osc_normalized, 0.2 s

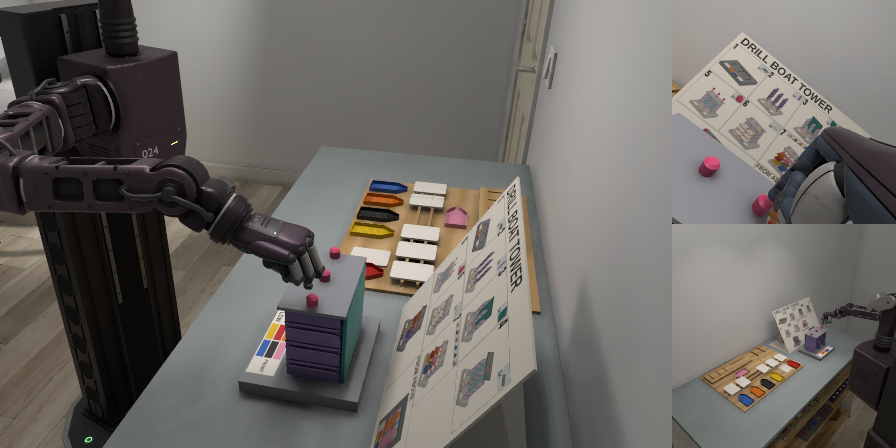R 631 -223 1000, 28 20 -94, 90 30 33, 0, tips 18 37 68, 15 38 104, 5 37 62, -9 34 55, -18 33 50. Base. Camera 996 -731 1419, -47 74 -47, 84 54 1

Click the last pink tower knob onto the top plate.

[0.006, -0.002, -0.003, 0.000, 0.000, 0.000, 1.00, 0.000, 0.000, 0.000, 0.006, 0.004, 0.005, 0.000, 0.000, 0.000, 0.000, 0.000, 0.000, 0.000, 0.000, 0.000, 0.000, 0.000, 0.000]
